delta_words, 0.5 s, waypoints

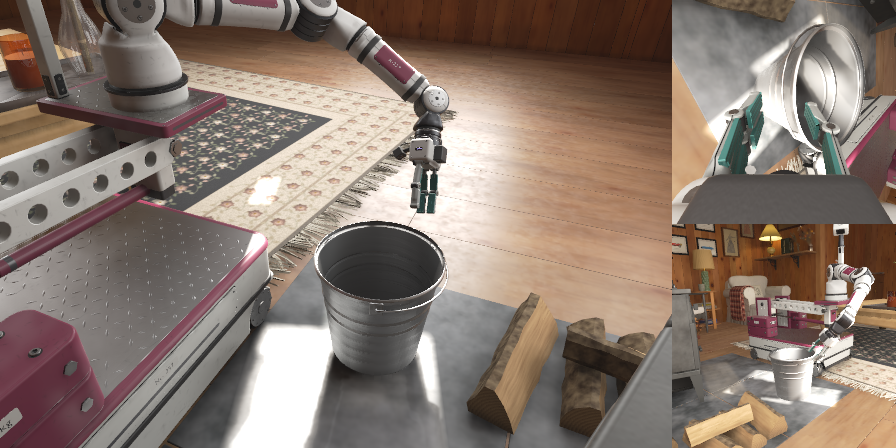R 199 585 967, -12 76 -64, -55 -59 -59, 52. Camera 886, 0 55 83, 100 0 0

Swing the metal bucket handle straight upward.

R left 3 down 16 near 6 tipnear 2 tipleft 2
